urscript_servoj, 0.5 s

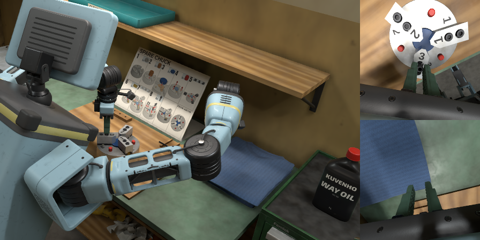R joints 139 43 -96 73 -80 100 -59, 600 -337 161, 0 -1 -100, -100 3 0, 22. L joints 137 19 -88 110 107 -91 49, 403 21 134, -1 -1 -100, -68 -74 1, 12. Torso joints 353. Base. Camera -377 -901 893, 69 52 -50, 65 -75 11
servoj([2.4189, 0.7578, -1.6721, 1.2705, -1.3929, 1.7495, -1.0225]) # right
rq_move(205) # right
servoj([2.3927, 0.3252, -1.5380, 1.9193, 1.8711, -1.5873, 0.8609]) # left
rq_move(227) # left
set_torso([0.353])
set_base([0.000, 0.000, 0.0000])

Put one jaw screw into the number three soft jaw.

servoj([2.3754, 0.3257, -1.5504, 1.9291, 1.8496, -1.5747, 0.8661]) # left
rq_move(255) # left
set_base([0.000, 0.000, -0.0001])
